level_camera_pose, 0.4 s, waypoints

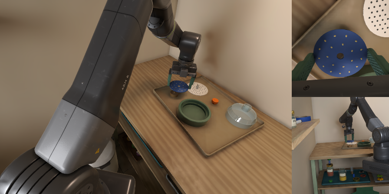R 198 451 601, 0 100 0, 99 0 -16, 98. Base. Camera 520, 4 67 74, 100 -5 0
R549613400500600500599500484098 B500500500

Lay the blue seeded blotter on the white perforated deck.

R571609410500600500599500483097
